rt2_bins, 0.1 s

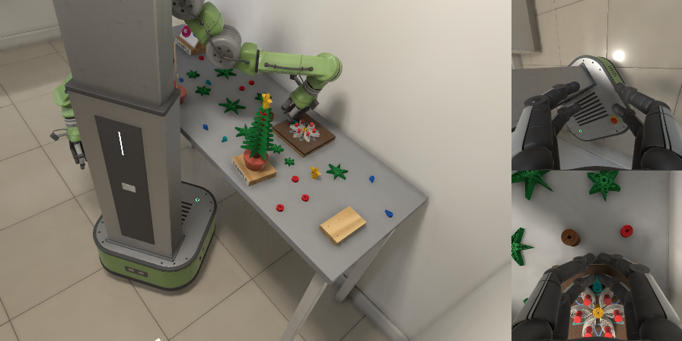R 194 -443 824, 20 28 -94, 82 -58 0, 3, tips 18 -9 146, 18 9 146, -18 9 147, -18 -9 147. L -30 273 519, -33 -26 -91, 54 74 -41, 50, tips 18 33 147, 18 -33 147, -18 -33 147, -18 33 147. Base. Camera -871 -473 1630, 68 7 -73, 24 -96 13

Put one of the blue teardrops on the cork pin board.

0 127 128 127 128 128 128 250 128 128 128 128 128 128 128 128 128 128 128 128 128 128 128 128 128 128 153 128 128 128 128 128 128 128 128 128 128 128 128 128 128 128
